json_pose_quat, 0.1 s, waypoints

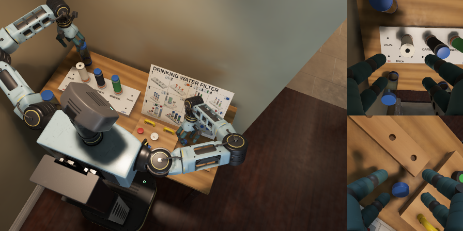R 313 -295 85, -44 -13 -89, -65 73 21, 43, tips 19 -30 131, 19 30 131, -19 30 131, -19 -30 131. L 464 358 312, 0 0 -100, 2 -100 0, 49, tips 18 33 131, 19 -32 131, -19 -33 131, -19 33 131. Base. Camera -153 -299 1322, 41 8 -91, 36 -93 8
{"right": {"position": [0.313, -0.295, 0.085], "rotation": [0.232, 0.366, -0.901, -0.024], "gripper": 0.043, "thumb": [0.019, -0.030, 0.131], "index": [0.019, 0.030, 0.131], "middle": [-0.019, 0.030, 0.131], "ring": [-0.019, -0.030, 0.131]}, "left": {"position": [0.464, 0.358, 0.312], "rotation": [0.002, -1.000, -0.012, 0.001], "gripper": 0.049, "thumb": [0.018, 0.033, 0.131], "index": [0.019, -0.032, 0.131], "middle": [-0.019, -0.033, 0.131], "ring": [-0.019, 0.033, 0.131]}, "base": [0.000, 0.000, 0.000]}

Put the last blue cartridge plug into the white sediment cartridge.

{"right": {"position": [0.311, -0.294, 0.077], "rotation": [0.235, 0.360, -0.903, -0.021], "gripper": 0.044, "index": [0.019, 0.031, 0.131]}, "left": {"position": [0.464, 0.357, 0.312], "rotation": [0.002, -1.000, -0.009, 0.001], "index": [0.019, -0.033, 0.131]}}
